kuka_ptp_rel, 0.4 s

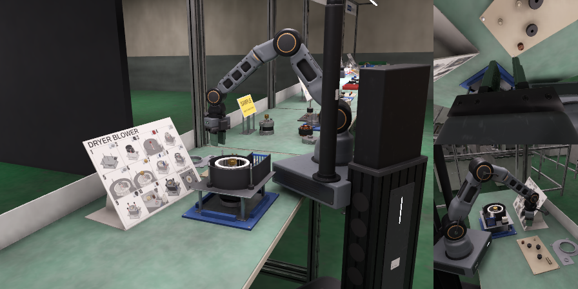R joints -40 27 104 1 49 34, 405 291 154, -1 1 -100, 9 -100 -1, 26. Torso joints 529. Base. Camera -864 1072 550, 82 -50 -26, -53 -85 -3

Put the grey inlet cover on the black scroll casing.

PTP_REL {A1 7.68, A2 11.19, A3 -15.01, A4 -0.03, A5 3.79, A6 5.94}
